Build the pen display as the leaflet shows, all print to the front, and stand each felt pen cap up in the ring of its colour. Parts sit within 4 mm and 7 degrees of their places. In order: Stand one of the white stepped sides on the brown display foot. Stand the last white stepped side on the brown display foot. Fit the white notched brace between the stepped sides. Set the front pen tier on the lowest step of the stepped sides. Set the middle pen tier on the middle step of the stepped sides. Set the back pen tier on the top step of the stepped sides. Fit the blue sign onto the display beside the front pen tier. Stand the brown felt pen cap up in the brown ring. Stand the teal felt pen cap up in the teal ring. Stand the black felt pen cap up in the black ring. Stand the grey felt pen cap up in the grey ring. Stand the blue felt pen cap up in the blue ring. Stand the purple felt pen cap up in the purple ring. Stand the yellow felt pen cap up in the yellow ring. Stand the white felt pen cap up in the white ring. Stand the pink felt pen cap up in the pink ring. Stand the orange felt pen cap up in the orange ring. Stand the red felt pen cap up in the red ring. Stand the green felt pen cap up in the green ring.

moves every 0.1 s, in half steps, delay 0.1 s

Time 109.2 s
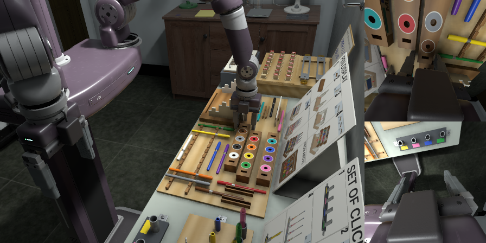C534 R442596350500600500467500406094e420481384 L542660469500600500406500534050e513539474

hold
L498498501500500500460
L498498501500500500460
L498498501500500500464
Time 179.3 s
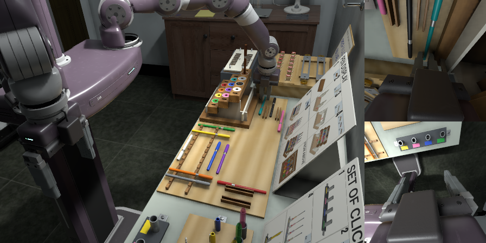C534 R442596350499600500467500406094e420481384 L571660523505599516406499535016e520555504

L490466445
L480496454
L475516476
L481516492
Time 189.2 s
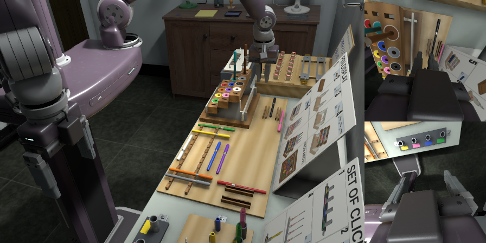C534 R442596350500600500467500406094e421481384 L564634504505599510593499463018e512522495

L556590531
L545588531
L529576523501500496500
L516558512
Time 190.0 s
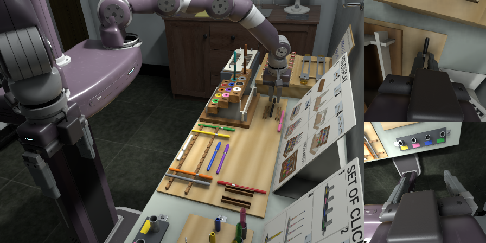C534 R442596350500600500467500406094e420481384 L577658512505599514594500466018e521558497

hold
L499508502
L497518505502502499500
L497522505
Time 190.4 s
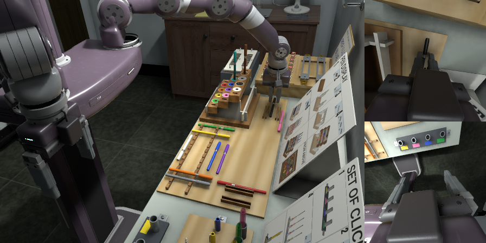C534 R442596350500600500467500406094e421481384 L577660512505599514594500466018e521558497

L499520502
L498514501
L498506499500500500500
L498502499
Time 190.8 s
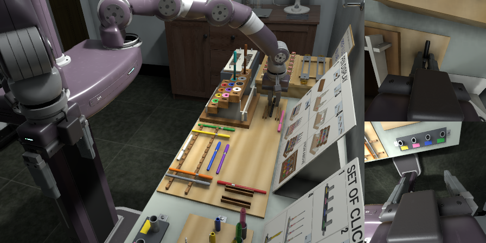C534 R442596350500600500467500406094e421481384 L577664513505599515594500465018e520563498

hold
hold
L498502499500500500482
hold
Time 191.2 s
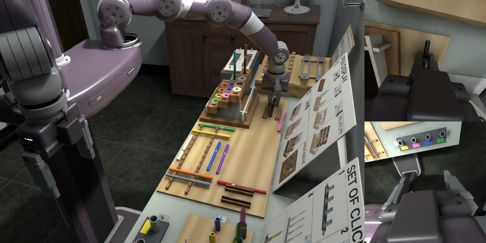C534 R442596350500600500467500406094e421481384 L577664512505599515594500465017e520563498

hold
hold
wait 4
L496470501
L496438499498500501500
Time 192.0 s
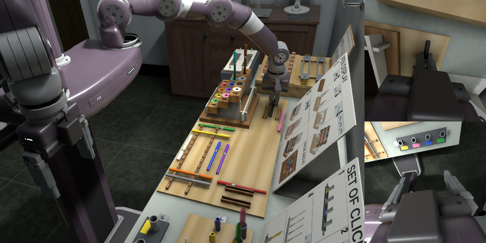C534 R442596350500600500467500406094e421481384 L577664512505599515594501465010e520563497

L493408489485502500500
L486398479476506496500
L484394471484514477500
L482400470497522455500
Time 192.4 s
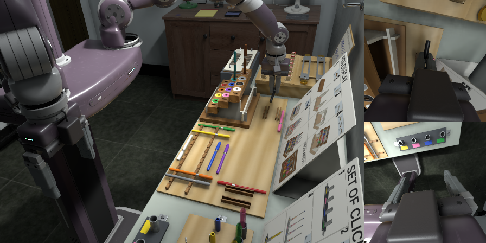C534 R442596350499600500467500406094e421481384 L576645510509599505592493462010e519545499

L476406471508528442500
L473414470515528440500
L475432476521522453500
L479450485527516470500
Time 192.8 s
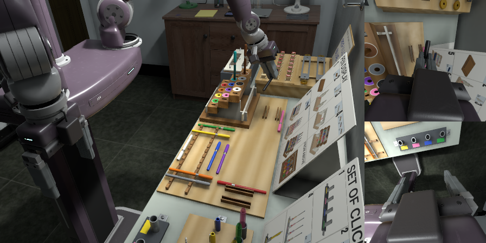C534 R442596350499600500467500406094e421481384 L572628504545589505576465446010e508518496

L481458491534512479500
L475458492542510479500
L467452492547508475500
L459452494549504475500
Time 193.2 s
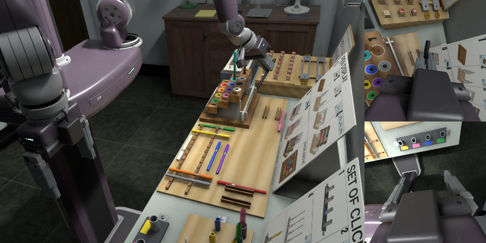C534 R442596350499600500467500406094e421481383 L566617501564574522562468428010e503511489

L457454495549502473500
L454460498547498473500
L451466503545494474500
L447474510545486474500
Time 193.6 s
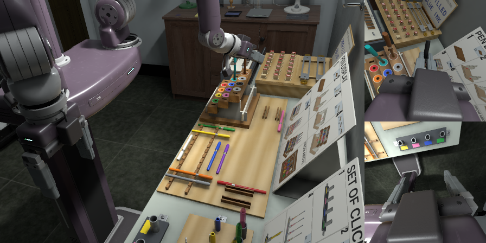C534 R442596350500600500467500406094e421481383 L558609500575553540556482419010e500511478

L444484517545480476500
L457498526538476480500
L473508532527476485500
L488510524514484490500
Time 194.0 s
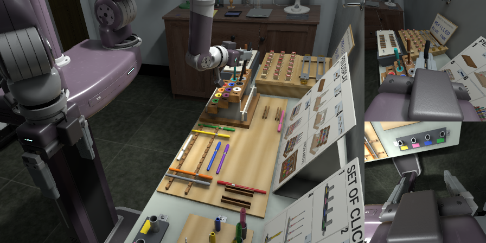C534 R442596350500600500467500406094e421481384 L547605504573522564566499425010e503522466

L494506510505492497500
hold
hold
hold
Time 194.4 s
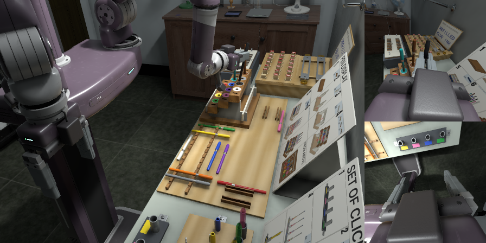C534 R442596350500600500467500406094e421481384 L546606506570517569570500429010e505528464

hold
hold
hold
L499506502
L501512502
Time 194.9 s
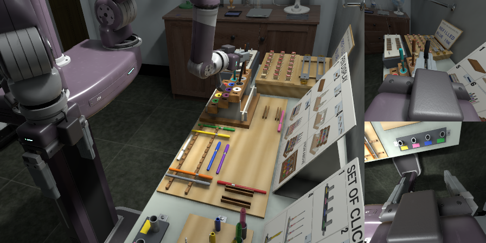C534 R442596350500600500467500406094e421481383 L546606506570517569570500429010e505528464

L501512502
L499508502
L496504501505500495500
L493500496510500489500
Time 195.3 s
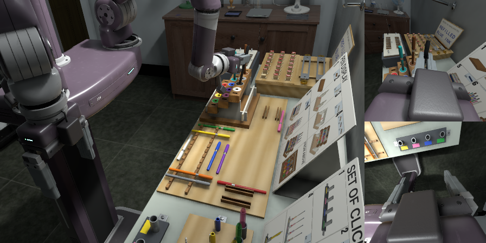C534 R442596350500600500467500406094e421481383 L547609506570517569570500429010e505530464

L487498489516500483500
L479500485521500478500
L482502486518502481500
L487502491511502487500
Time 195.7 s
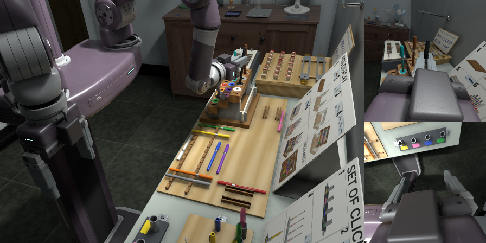C534 R442596350500600500467500406094e421481383 L544609503571499570570500429010e506540460

L491500496507500494500
L496500499
hold
hold
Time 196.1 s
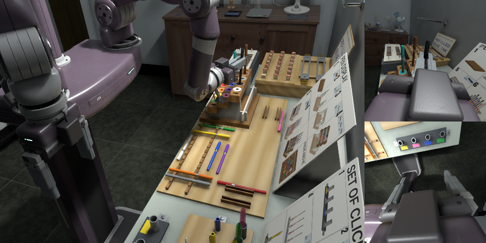C534 R442596350500600500467500406094e421481384 L543610502571494570570500429010e506545458

hold
hold
L499498504
hold
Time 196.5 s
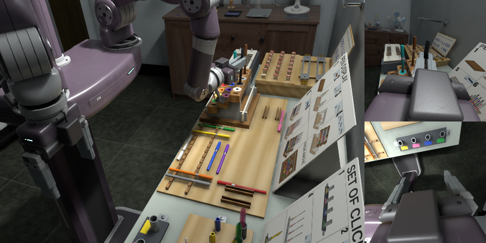C534 R442596350500600500467500406094e421481383 L543610502571494570570500429010e506545458

hold
hold
hold
L495508497505500495500
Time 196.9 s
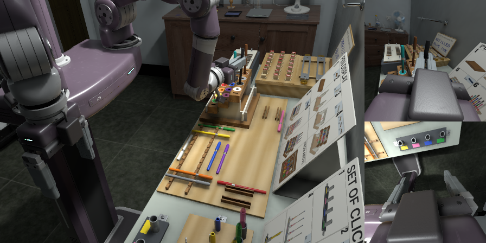C534 R442596350500600500467500406094e421481384 L543610502571494570570500429010e506545458

L490514494508500490500
L490514494508500492500
L493510498505500495500
L496506501
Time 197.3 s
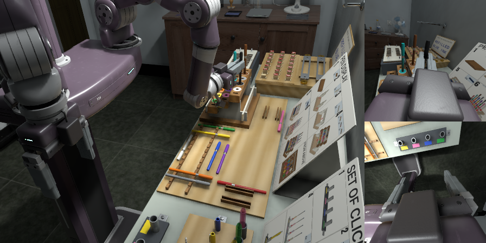C534 R442596350500600500467500406094e421481383 L542612501571487570570500429010e506551457

L498502501500500500513
hold
hold
hold
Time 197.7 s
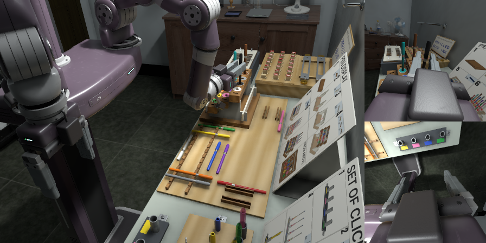C534 R442596350500600500467500406094e421481384 L542613501570486570570500429023e506553456

hold
hold
hold
hold
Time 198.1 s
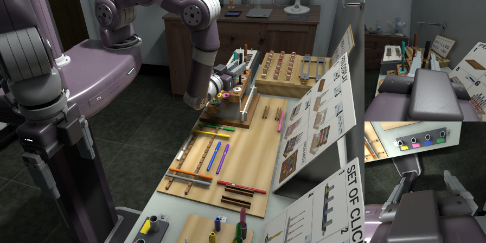C534 R442596350500600500467500406094e421481384 L542613501571486570570500429023e506553456

hold
hold
hold
hold
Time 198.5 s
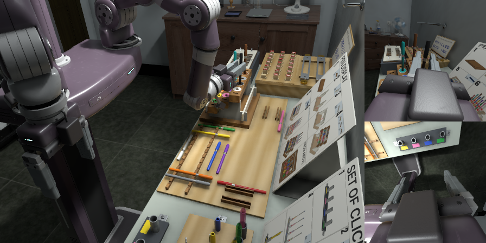C534 R442596350500600500467500406094e421481383 L542613501571486570570500429023e506553456

hold
L481502482502504501500
L465508462505512505500
L463520439514532515500
